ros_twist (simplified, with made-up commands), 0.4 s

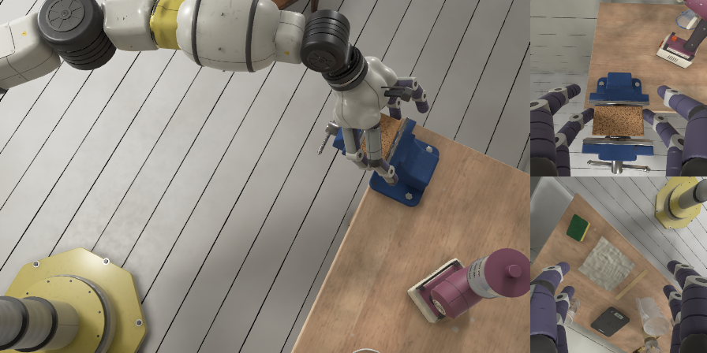R 448 -753 272, 0 0 -100, 0 100 0, 202, tips 29 -117 235, 29 116 235, -29 116 235, -29 -116 235. L 1115 85 140, 45 -41 -79, -67 -74 0, 162, tips 29 94 234, 29 -94 235, -29 -65 236, -29 65 236. Camera 712 -234 1251, 8 27 -96, 96 -28 0

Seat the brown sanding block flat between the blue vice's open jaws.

right_twist: {linear: {x: 0.000, y: 0.000, z: 0.000}, angular: {x: 0.00, y: 0.00, z: 0.00}}
right_gripper: {position: 0.202}
right_thumb: {thumb_x: 0.000, thumb_y: 0.000, thumb_z: 0.000}
right_index: {index_x: 0.000, index_y: 0.000, index_z: 0.000}
right_middle: {middle_x: 0.000, middle_y: 0.000, middle_z: 0.000}
right_ring: {ring_x: 0.000, ring_y: 0.000, ring_z: 0.000}
left_twist: {linear: {x: 0.000, y: 0.000, z: -0.066}, angular: {x: 0.01, y: 0.01, z: 0.00}}
left_gripper: {position: 0.162}
left_thumb: {thumb_x: 0.000, thumb_y: 0.000, thumb_z: 0.000}
left_index: {index_x: 0.000, index_y: 0.000, index_z: 0.000}
left_middle: {middle_x: 0.000, middle_y: 0.000, middle_z: 0.000}
left_ring: {ring_x: 0.000, ring_y: 0.000, ring_z: 0.000}
